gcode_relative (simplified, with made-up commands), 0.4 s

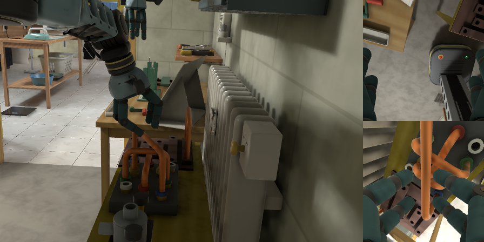R 458 -187 872, 36 6 -93, -91 -17 -37, 21, tips 19 -19 130, 19 18 131, -19 19 131, -19 -19 131. L 513 288 1038, 0 0 -100, 0 -100 0, 112, tips 19 66 131, 19 -66 131, -19 -66 131, -19 66 131. Base. Camera 312 -932 1119, 29 91 -30, 96 -28 6

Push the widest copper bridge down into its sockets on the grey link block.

T1 G91 G1 X1.0 Y0.2 Z-3.4 A0.5 B-0.1 C-0.5 S12.5
T1 M100 (thumb) 0.0 4.9 -0.1
T1 M100 (index) 0.0 -3.6 0.5
T1 M100 (middle) 0.0 -4.1 1.1
T1 M100 (ring) 0.0 4.2 1.1
